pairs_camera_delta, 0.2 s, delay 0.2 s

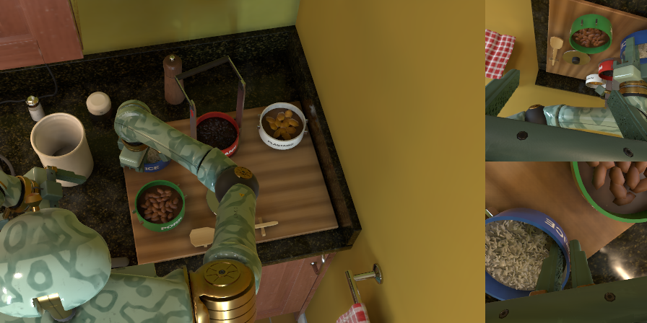R -252 7 1607, -5 47 88, -31 83 -46, 11. L -330 91 1328, 65 20 73, -22 -87 44, 110. Base. Camera 1489, 5 -47 -88

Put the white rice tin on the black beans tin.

R: position x=+0 y=-4 z=-6 rotation rx=+0.0 ry=+0.0 rz=+0.1 grip=-11 | L: position x=+0 y=+0 z=+0 | base forward=+0 left=+0 turn_left=+0.0
